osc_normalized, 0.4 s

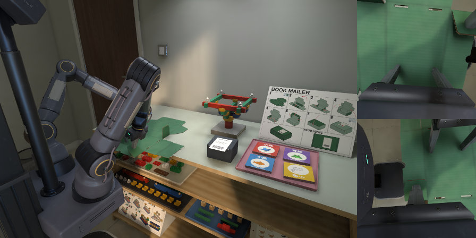R 365 -63 39, 0 37 -93, 100 1 0, 0. L 465 54 16, 0 -17 -98, -100 0 0, 85. Base. Camera -320 -838 579, 76 54 -37, 56 -82 -4

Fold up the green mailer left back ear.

[0.091, -0.074, 0.323, -0.045, -0.001, -0.002, 0.55, -0.002, 0.000, 0.001, 0.000, 0.000, 0.000, -0.56, 0.000, 0.000, 0.000]
